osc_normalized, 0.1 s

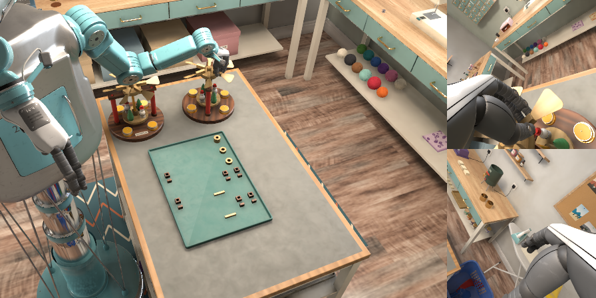R 440 -115 615, 0 0 -100, 100 -8 0, 96, tips 15 -12 123, 21 106 124, 4 106 125. L 107 732 199, -6 0 -100, 14 -99 -1, 9, tips 15 -34 124, 24 -59 125, 6 -58 126. Base. Camera 966 -324 1208, -42 54 -73, 76 65 4

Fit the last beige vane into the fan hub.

[0.000, 0.000, 0.000, 0.000, 0.000, 0.000, -1.00, 0.000, 0.000, 0.000, 0.000, 0.000, 0.000, 0.000, 0.000, 0.000, 0.000, 0.000, 0.000, 0.000, 0.000, 0.000, 0.78, 0.000, 0.006, 0.000, 0.000, 0.000, 0.000, 0.000, 0.000, 0.000, 0.000, 0.000, 0.000]
